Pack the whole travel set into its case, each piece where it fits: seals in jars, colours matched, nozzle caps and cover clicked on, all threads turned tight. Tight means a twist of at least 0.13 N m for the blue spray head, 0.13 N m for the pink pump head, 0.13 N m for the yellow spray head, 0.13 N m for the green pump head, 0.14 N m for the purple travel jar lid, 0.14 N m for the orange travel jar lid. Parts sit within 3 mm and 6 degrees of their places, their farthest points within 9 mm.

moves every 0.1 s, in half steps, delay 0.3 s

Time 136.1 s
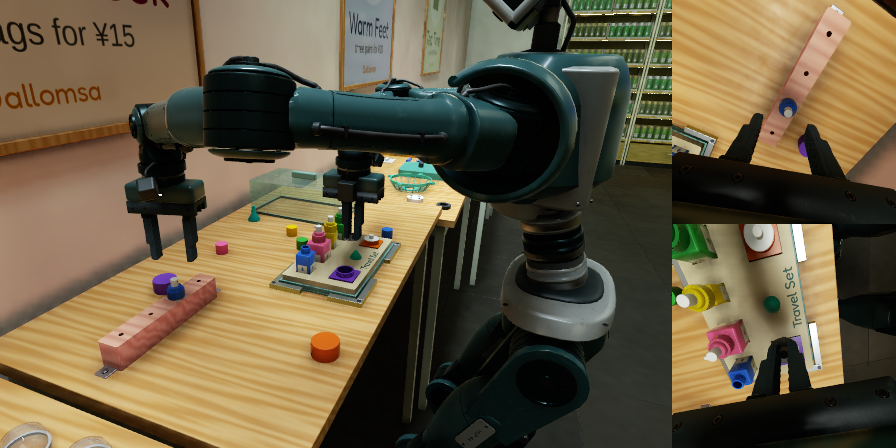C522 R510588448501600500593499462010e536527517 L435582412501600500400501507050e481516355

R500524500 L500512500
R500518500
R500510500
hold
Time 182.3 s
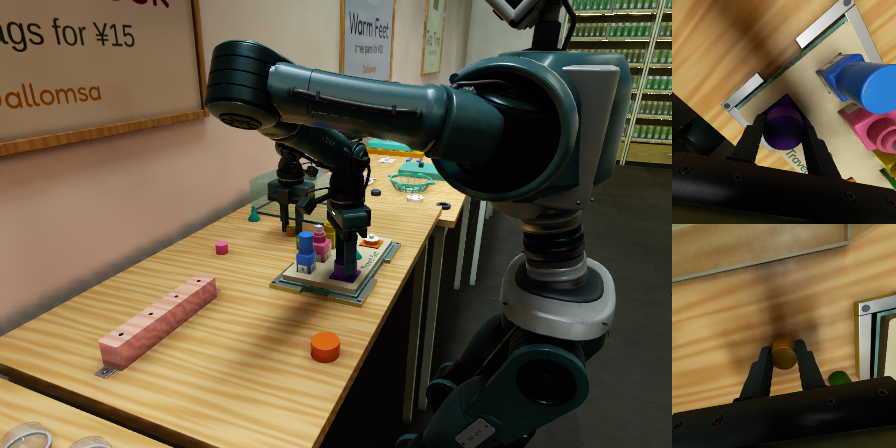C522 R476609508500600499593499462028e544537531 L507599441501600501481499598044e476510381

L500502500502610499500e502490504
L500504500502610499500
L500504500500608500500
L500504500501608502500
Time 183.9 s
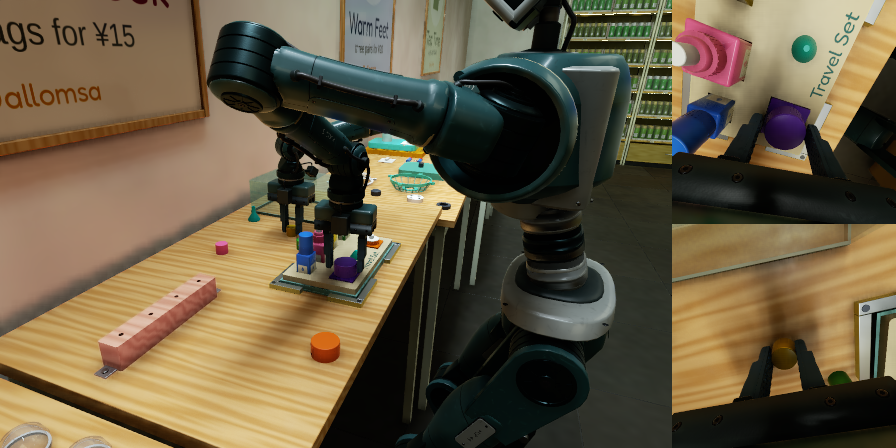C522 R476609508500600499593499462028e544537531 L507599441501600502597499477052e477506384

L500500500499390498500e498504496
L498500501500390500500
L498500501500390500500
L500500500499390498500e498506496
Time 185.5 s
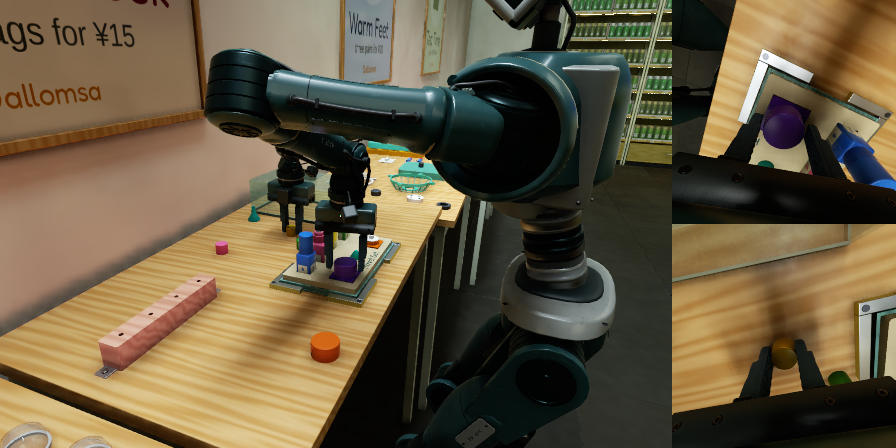C522 R476609508500600499593499462028e544537531 L508599441501600501400501507052e475513381

L500500500500390500500e500506500
L500502500499390498500
L500500500499390498500
L500500500499390498500e499510494
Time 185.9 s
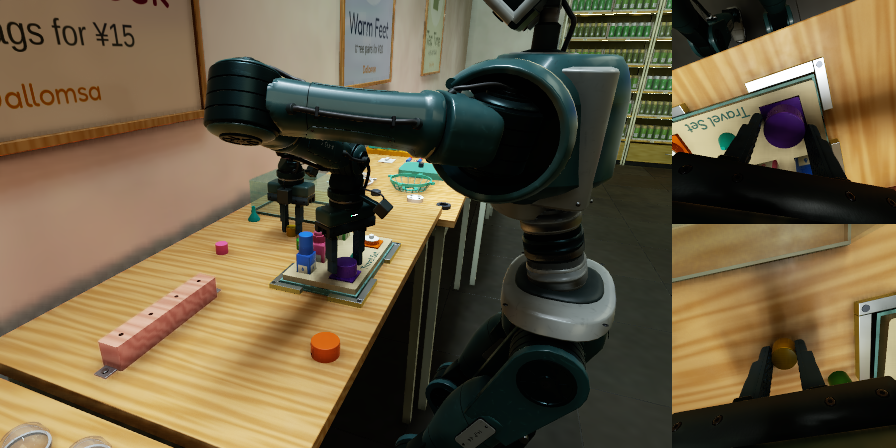C522 R476609508500600499593499462028e544537531 L508599441501600501428502431052e475515379

L500500500500390500500
L500500500500392500500
L500500500499392498500e500506500
L501502502499398498500
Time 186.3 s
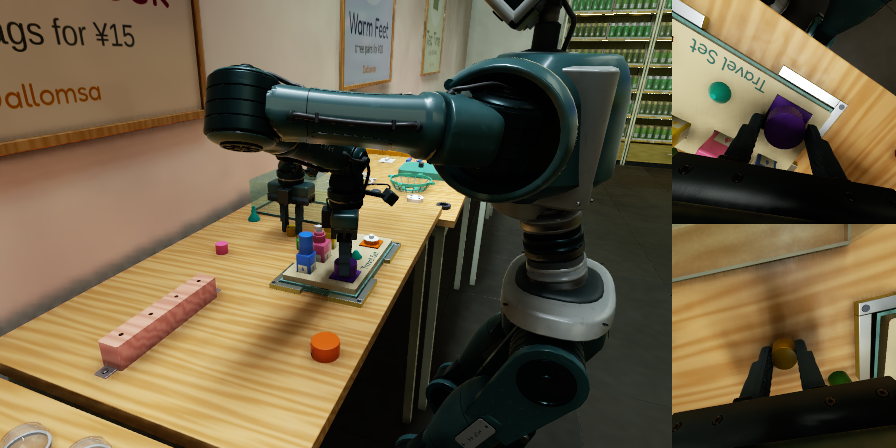C522 R476609508500600499593499462028e544537531 L508599441502600502503502400052e475517378

L499502503500436500500
L500500500500478500500
L499500498
L500500500500500500489
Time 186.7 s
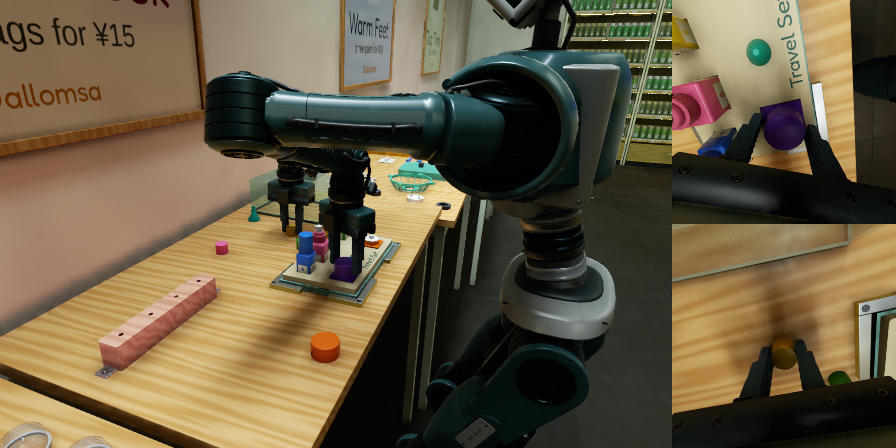C522 R476609508500600499593499462028e544536531 L508599442501600502571500430052e475519378

hold
hold
hold
L500500500500508500500
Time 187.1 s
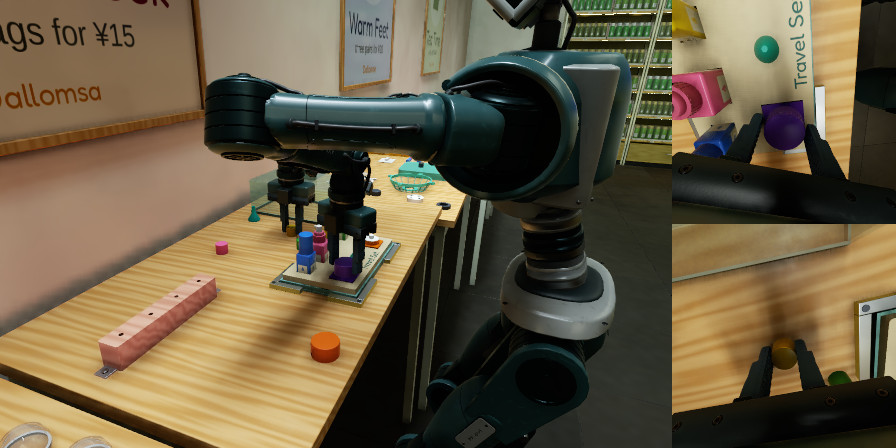C522 R476609508500600499593499462028e544536531 L508599441501600502574500433046e475520377

L500502500500546500496
L500504500500588500500
L498504501500606500500e500488504
L498504501501612502500
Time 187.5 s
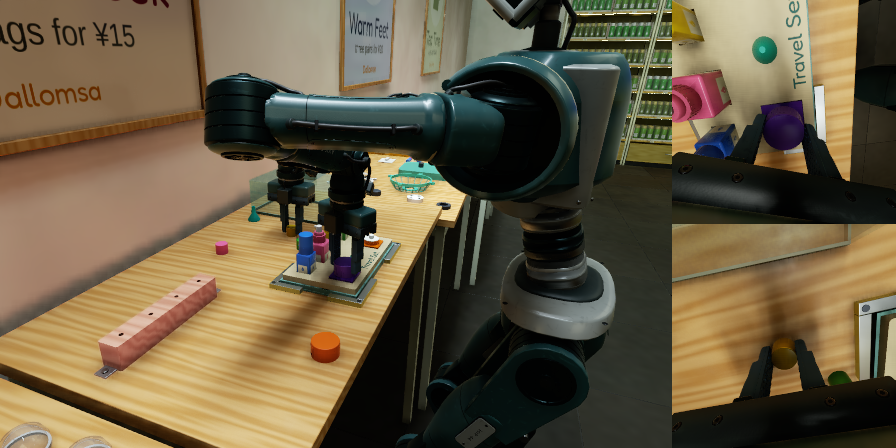C522 R476609508500600499593499462028e544536531 L508599441501600502569500428044e475519378

L498504501501610502500
L498504501501610502500e500486509
L498504501501610502500
L499504503501612502500
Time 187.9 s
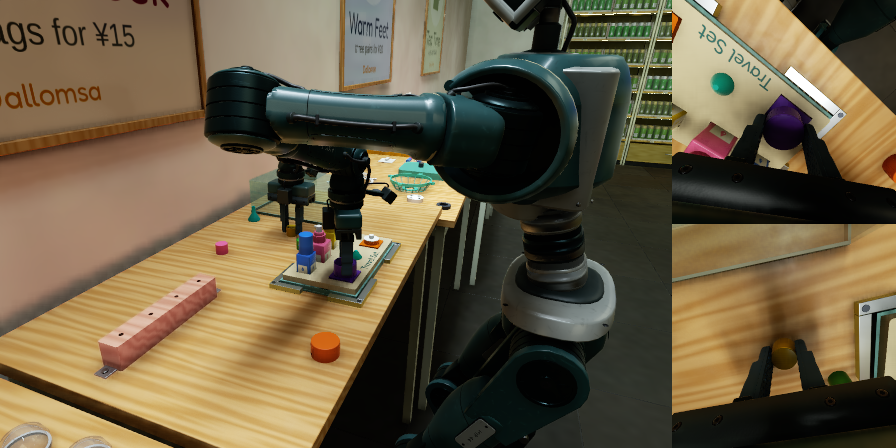C522 R476609508500600499593499462028e544537531 L508599441502600501497501400044e475518378

L499504503503610501500
L499504503503610501500e502490504
L499504503503610501500
L499504503503610501500
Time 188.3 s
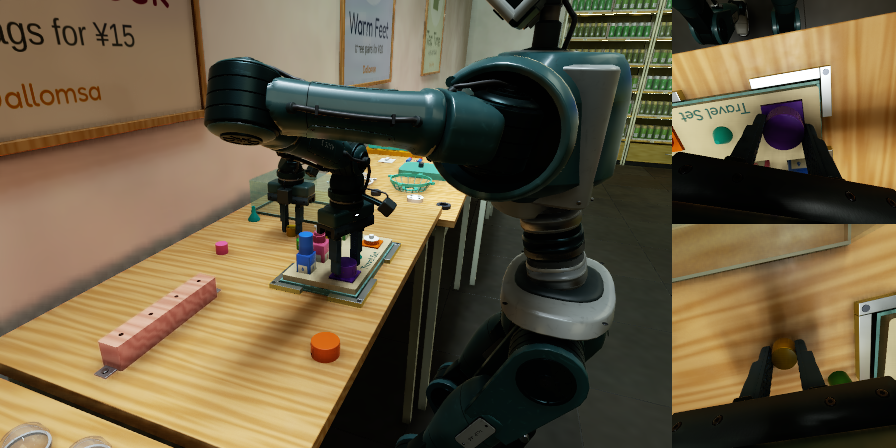C522 R476609508500600499593499462028e544537531 L508600441501600500423501436044e475515380

L499504503503610501500e501490506
L499504503503610501500
L499504503502610499500
L501504502502612499500
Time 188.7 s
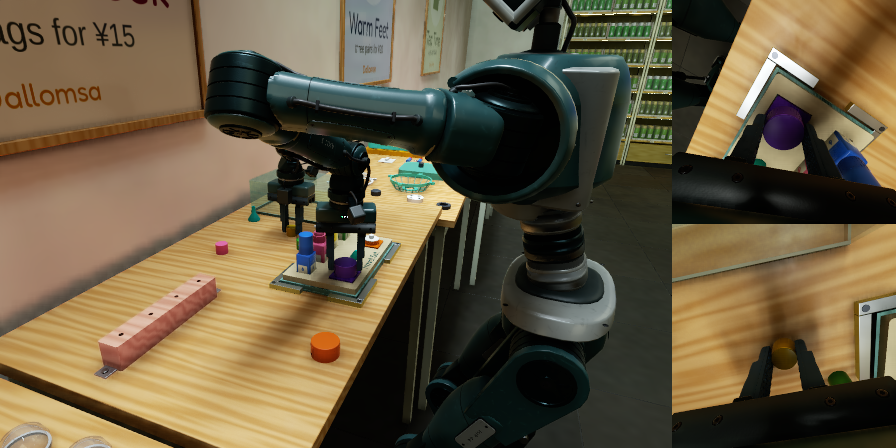C522 R476609508500600499593499462028e544537531 L508600441501600501401501513044e475513380

L501504502503612501500e503490510
L501504502503610501500
L501504502502610499500
L501504502502610499500
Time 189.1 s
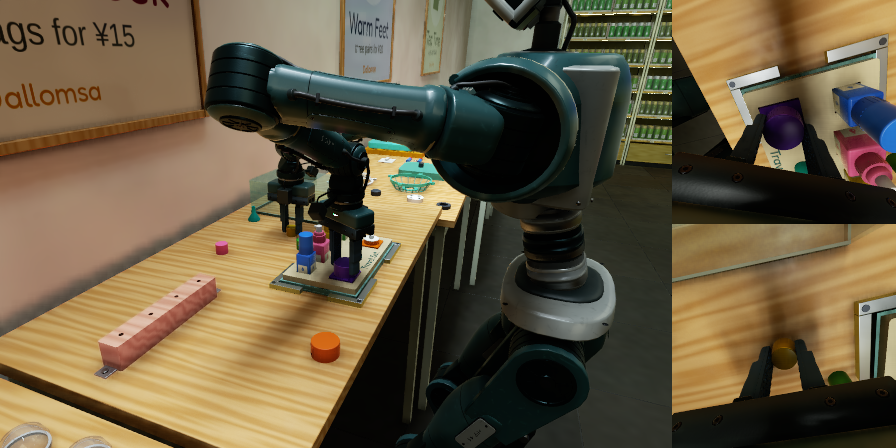C522 R476609508500600499593499462028e544537531 L507600441501600501444500583044e476511381

L501504502503610501500
L501504502503612501500e503490505
L501504502500610500500
L501504502500610500500
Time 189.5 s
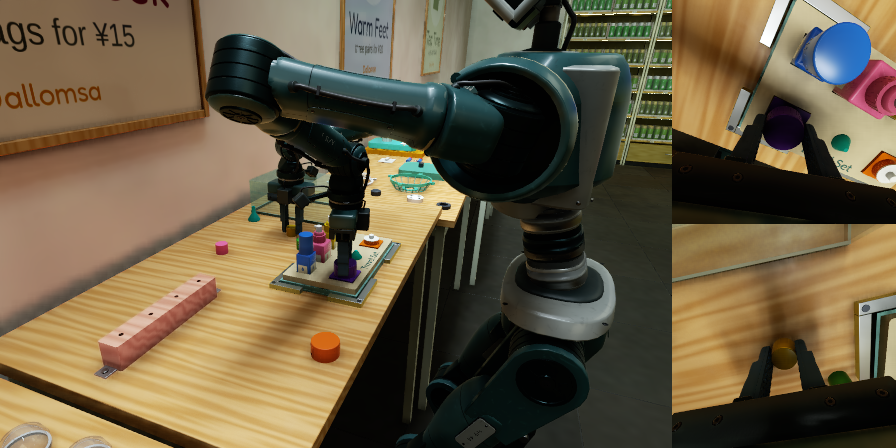C522 R476609508500600499593499462028e544537531 L507600441501600501524499597044e476509382

L500504500502612499500
L500504500502610499500e502492504
L500504500500610500500
L500504500500604500500
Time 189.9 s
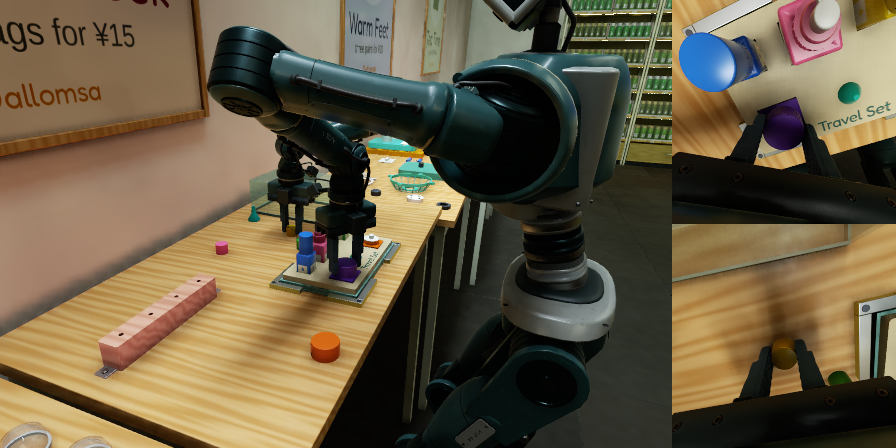C522 R476609508500600499593499462028e544537531 L508600441501600501588499548044e476507384

L500504500502564499500
L500504500502522499500
hold
hold
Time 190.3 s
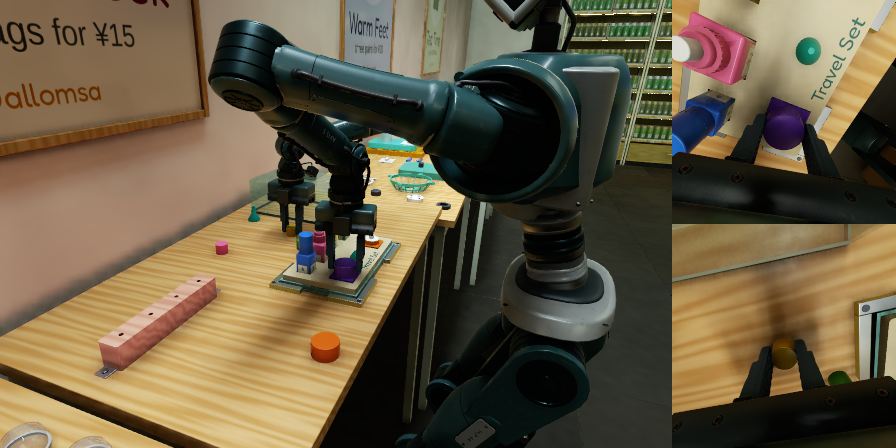C522 R476609508500600499593499462028e544537531 L508600442501600501596499473044e477505385

L500502500500500500510
L500500500500492500508
L500500500499456498500e499498498
L500500500499418498500
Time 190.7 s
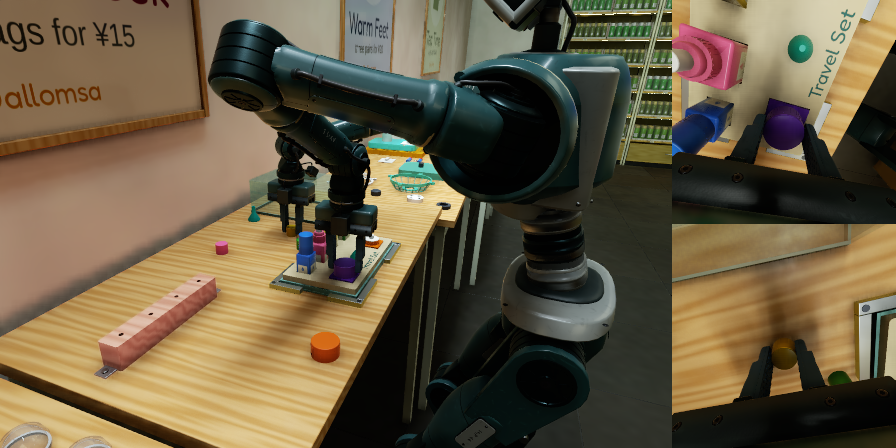C522 R476609508500600499593499462028e544537531 L508600442501600501595499469045e477505385

L498500501500402500500
L498500501500398500500e498506492
L500500500500398500500
L500500500500400500500e498504496
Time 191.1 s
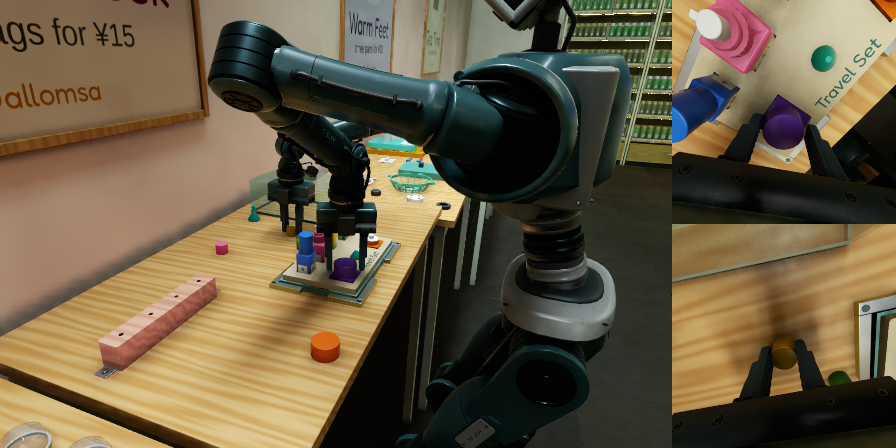C522 R476609508500600499593499462028e544537531 L508600441501600501600499510052e477506385

L500500500499398498500
L500502500499398498500e499506498
L500502500500398500500
L498500501500398500500
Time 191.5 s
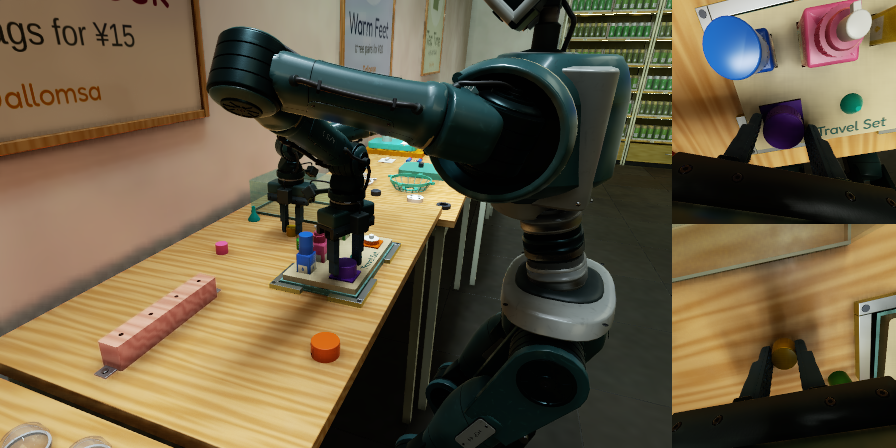C522 R476609508500600499593499462028e544537531 L508600441501600501564498577052e476507384

L500500500500398500500e499506498
L500500500500400500500
L500500500500400500500
L500500500500398500500e499506494
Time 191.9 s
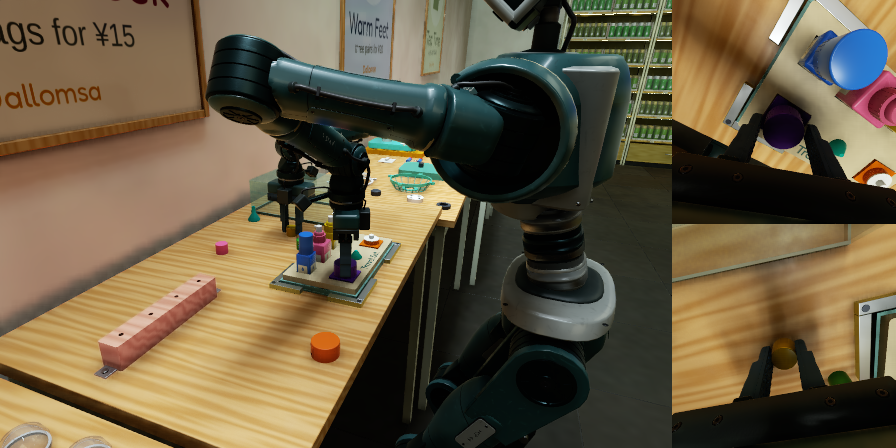C522 R476609508500600499593499462028e544537531 L508600441502600501492499600052e476509383

L500500500499398498500
L499500503499400498500e498506496
L498502501500398500500
L500502500500406500500
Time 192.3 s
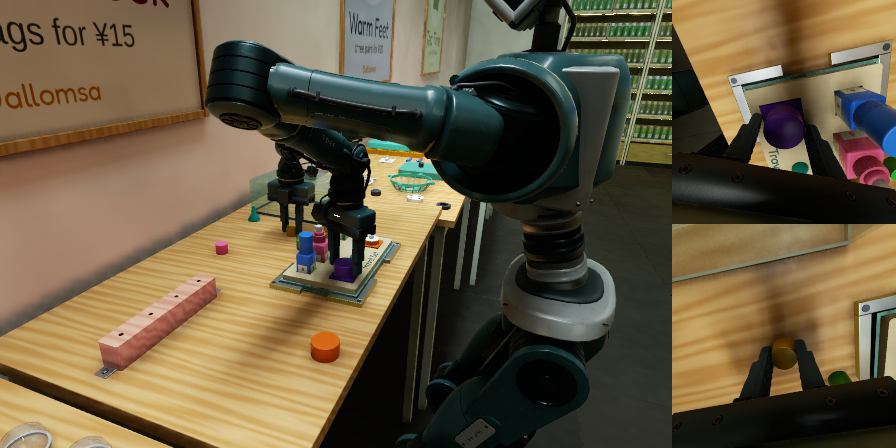C522 R476609508500600499593499462028e544537531 L508600441501600501425500566052e476511382

L500500500500442500500e500502500
L498500501500480500500
L500500500
L500500500500500500488
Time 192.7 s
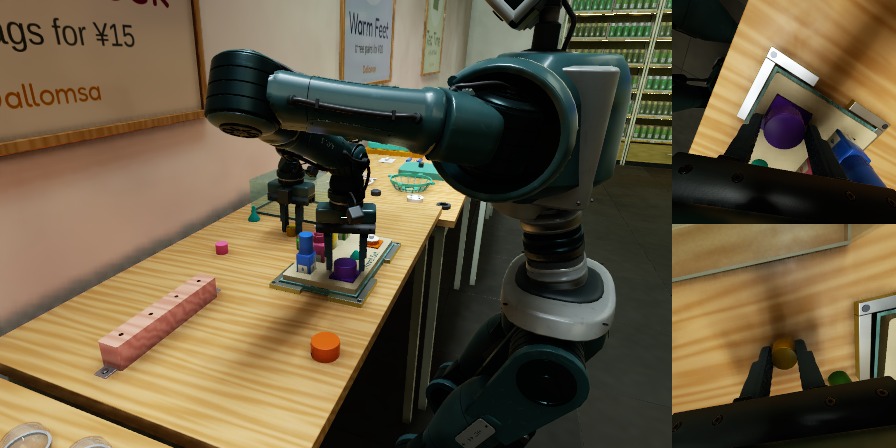C522 R476609508500600499593499462028e544537531 L508600441502600501400502501052e475513381

L500500500
hold
hold
L500500500500508500500
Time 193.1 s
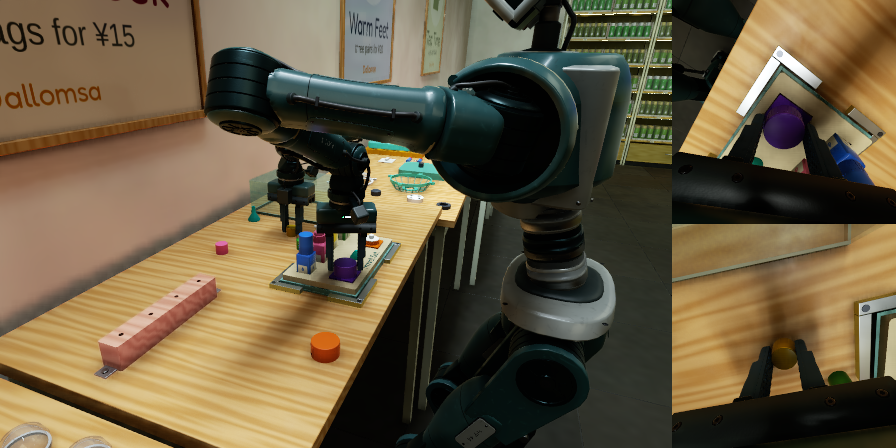C522 R476609508500600499593499462028e544537531 L508600441501600501400502497044e475512381

L500502500500542500500
L500504500500580500500
L500504500500598500500
L498504501500602500500e501490506
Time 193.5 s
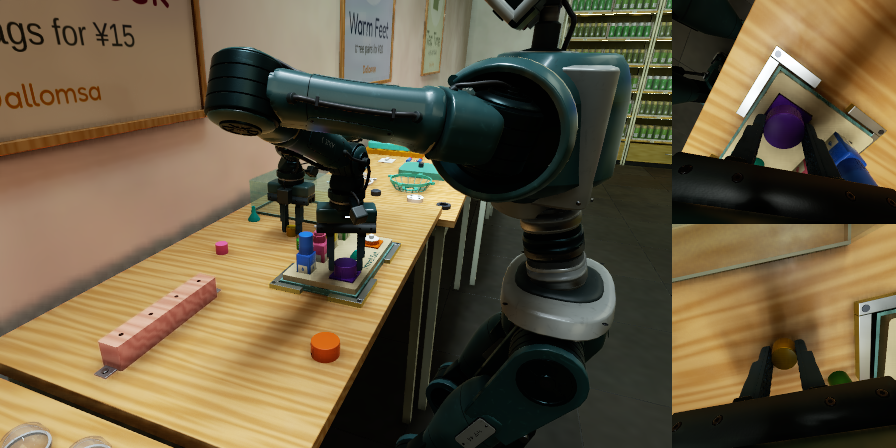C522 R476609508500600499593499462028e544537531 L508600441501600501400501503044e475512381

L498504501500602500500
L498504501503600501500
L498504501503602501500e502490504
L498504501501600502500
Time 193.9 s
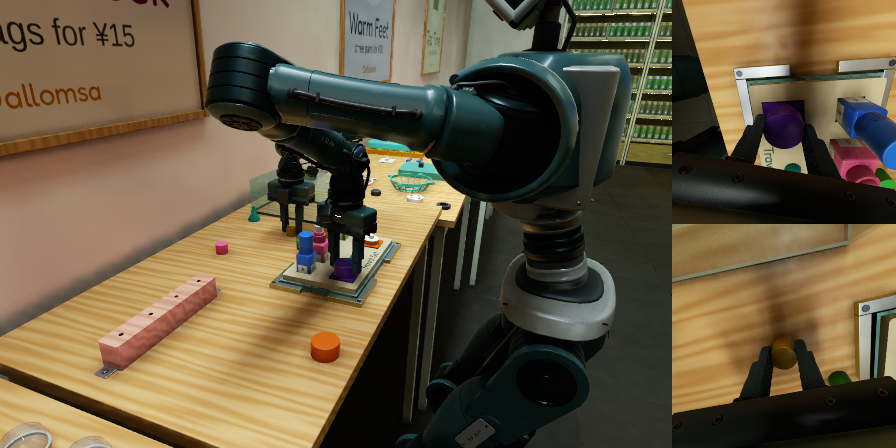C522 R476609508500600499593500462028e544537531 L508600441502600501428501569044e476511382

L498504501501602502500
L498504501502602499500
L498504501502600499500e502492504
L499504503503602501500
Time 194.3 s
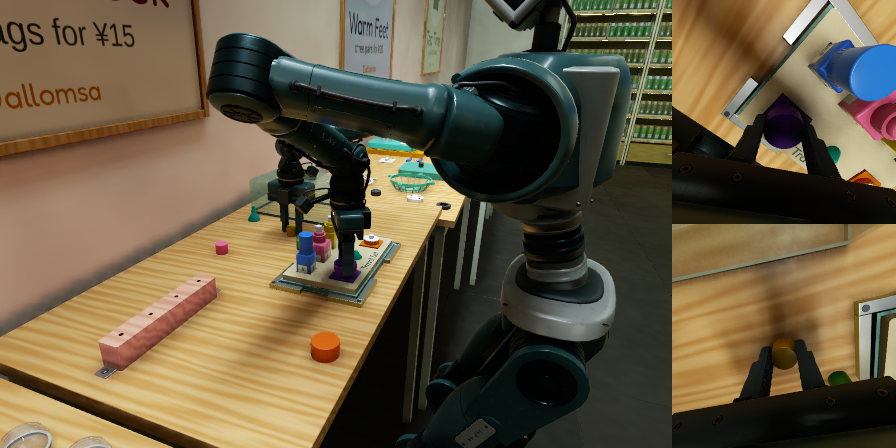C522 R476609508500600499593499462028e544537531 L508600441501600501496499600044e476509383

L499504503501602502500
L499504503503600501500
L501504502502592499500
L501502502500582500500e501492506
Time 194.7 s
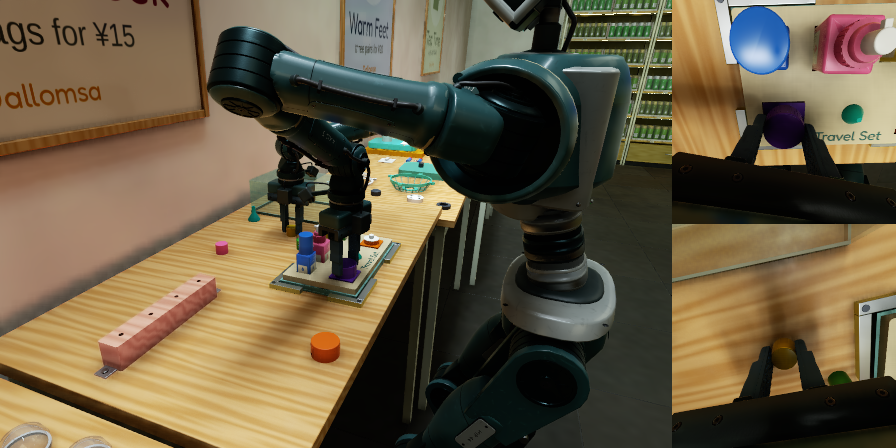C522 R476609508500600499593500462028e544537531 L508600441501600501566499575044e476507384

L501502502500576500500
L501502502502576499500
L501502502502576499500
L503502501500570500500e501492506
